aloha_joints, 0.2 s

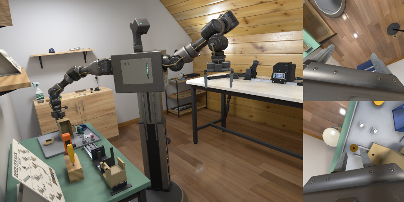R joints 101 115 -136 72 -54 6 58, 49 -773 918, 0 0 -100, 13 99 0, 39. L joints -4 124 9 119 -75 30 128, 353 513 1282, 0 0 -100, 0 100 0, 110. Torso joints 898. Base. Camera 1465 471 1527, -92 -27 -27, -25 96 -9
[-0.076, 2.157, 0.153, 2.085, -1.305, 0.530, 2.226, 1.00, 1.766, 2.005, -2.374, 1.250, -0.947, 0.110, 1.009, 0.35, 0.898, 0.000, 0.000, 0.000]

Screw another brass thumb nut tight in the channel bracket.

[-0.076, 2.157, 0.153, 2.085, -1.305, 0.530, 2.227, 1.00, 1.841, 2.029, -2.363, 1.229, -1.013, 0.065, 1.293, 0.35, 0.898, 0.000, 0.000, 0.000]
